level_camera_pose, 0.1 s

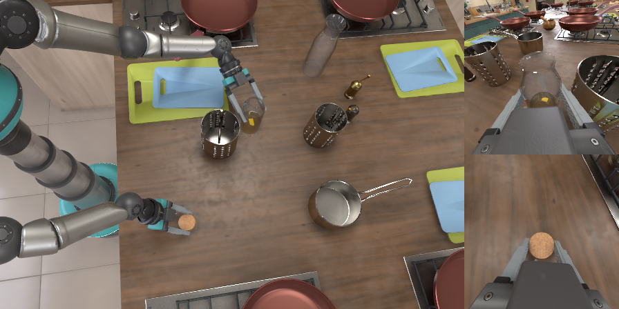R -68 996 149, 58 81 -5, -10 1 -100, 50. L 133 916 489, 49 47 -73, -83 0 -56, 68. Camera 1014, 7 93 35, 100 -7 0
R483749287558581495490501400050 L533729372549547427417500444068

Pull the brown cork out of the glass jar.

R483749287558581495490501401040 L533729372549548427417501444058
